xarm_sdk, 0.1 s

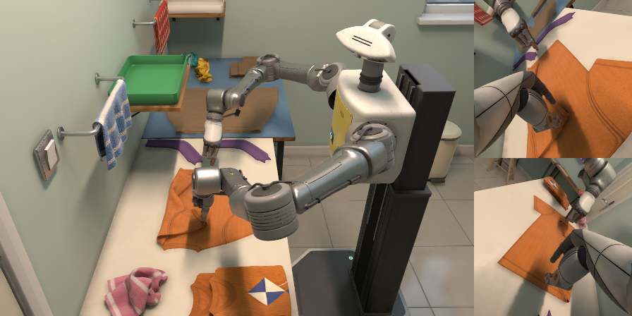R 552 -167 73, 17 -1 -99, 3 100 0, 14, tips 15 29 134, 17 72 135, 7 47 80, -11 43 71. L 569 125 52, 16 9 -98, -8 99 8, 16, tips 15 -28 134, 17 -73 135, 7 -47 80, -11 -43 72. Base. Camera 453 1150 984, 0 -82 -57, -100 0 -1
right.set_servo_cartesian([551.5, -166.7, 73.4, 180.0, 9.6, 178.0])
right.set_gripper_position(118)
right.move_thumb(15.0, 28.8, 134.0)
right.move_index(16.8, 72.0, 135.3)
right.move_middle(6.6, 46.8, 80.4)
right.move_ring(-10.9, 43.5, 71.2)
left.set_servo_cartesian([569.0, 124.6, 51.5, 175.6, 9.3, -176.2])
left.set_gripper_position(133)
left.move_thumb(14.8, -27.9, 134.1)
left.move_index(16.7, -73.4, 135.1)
left.move_middle(7.0, -47.3, 80.5)
left.move_ring(-10.8, -43.3, 71.6)
base.move(0.0, 0.0, 0.0)

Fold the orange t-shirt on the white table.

right.set_servo_cartesian([551.4, -167.1, 73.3, 179.9, 9.6, 178.0])
right.set_gripper_position(117)
right.move_thumb(15.5, 28.7, 134.0)
right.move_index(16.6, 71.6, 135.3)
right.move_middle(6.5, 46.7, 79.6)
right.move_ring(-10.9, 43.5, 71.0)
left.set_servo_cartesian([567.1, 122.3, 66.6, 174.8, 5.8, -175.8])
left.move_thumb(15.4, -27.6, 134.2)
left.move_index(16.5, -73.1, 135.1)
left.move_middle(6.9, -47.2, 79.8)
left.move_ring(-10.8, -43.4, 71.0)
